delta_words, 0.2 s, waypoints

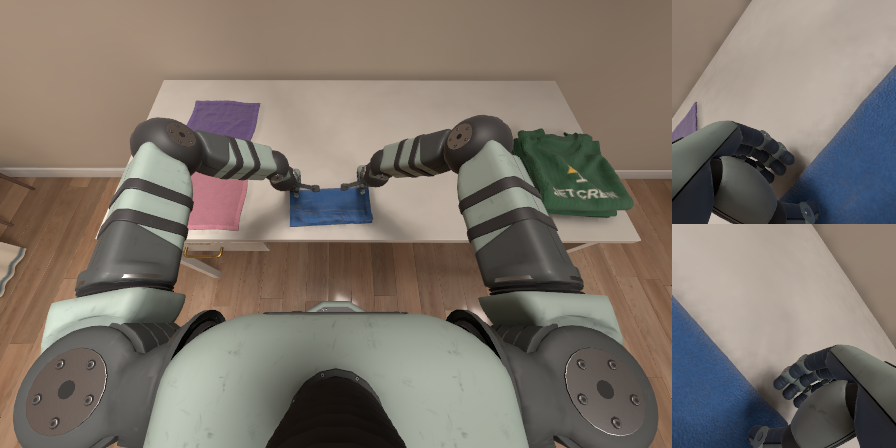R 87 714 459, -1 100 -9, -6 9 99, 38, tips 13 14 104, 17 64 105, 3 65 105, -11 65 102. L -133 714 445, -1 99 -10, 5 -10 -99, 38, tips 13 -14 104, 18 -65 105, 3 -65 106, -11 -66 102. Base. Head 0 66. Camera 1546, 0 91 40, 100 0 0

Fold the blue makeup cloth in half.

R down 5 tipaway 0 open 1t500500500i500500500m500500500r500500500 L left 1 down 5 open 1t500500500i500500500m500500500r500501500 B500500500
